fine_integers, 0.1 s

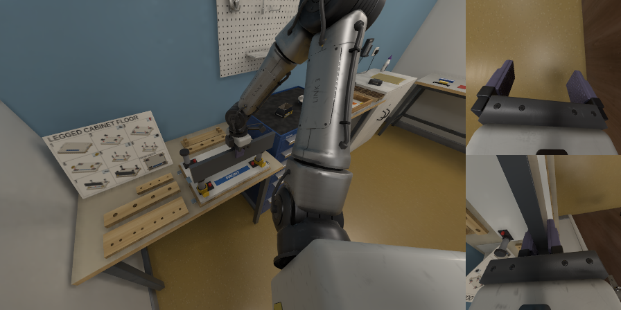R 189 -550 1052, 0 0 -100, -60 80 0, 16. L 75 360 392, -31 44 -84, 93 31 -19, 94. Base. Head -85 44. Camera 167 -82 1490, 6 -72 -69, -100 -9 0
18891,-55033,105190,-9976,29779,-73,1589,7460,36023,39197,-15694,-20625,-2205,9400,0,0,0,-14823,7678

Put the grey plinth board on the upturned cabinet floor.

18890,-55032,104590,-9973,29770,-88,2,7481,35967,39188,-15697,-20627,-2202,9400,0,0,0,-14803,7690
